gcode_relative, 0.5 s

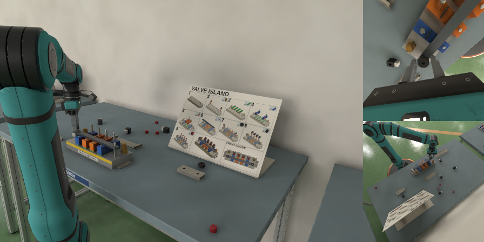R 382 245 92, 1 0 -100, -80 -60 0, 35. Camera -385 -568 469, 88 37 -31, 40 -92 4

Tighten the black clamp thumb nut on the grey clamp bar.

G91 G1 X0.9 Y-0.5 Z0.0 A0.1 B-0.1 C56.1 S35.4
